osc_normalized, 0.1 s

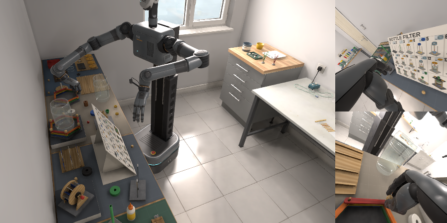R 511 -382 84, -3 4 -100, -51 86 5, 9, tips 17 33 124, 25 59 124, 6 59 124, -14 43 58. L 544 341 271, 0 1 -100, -87 -50 0, 96, tips 17 13 122, 29 -106 123, 6 -107 125, -18 -107 121. Base. Camera 1332 1135 1143, -64 -47 -61, -63 78 6

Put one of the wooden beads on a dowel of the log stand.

[0.004, 0.003, -0.011, 0.000, 0.000, 0.000, 1.00, 0.000, 0.000, 0.000, 0.000, 0.000, 0.000, 0.000, 0.000, 0.000, 0.000, 0.000, 0.000, 0.000, 0.000, 0.000, 0.000, 0.000, 0.000, -1.00, 0.000, 0.000, 0.000, 0.000, 0.000, 0.000, 0.000, 0.000, 0.000, 0.000, 0.000, 0.000, 0.000, 0.000, 0.000]
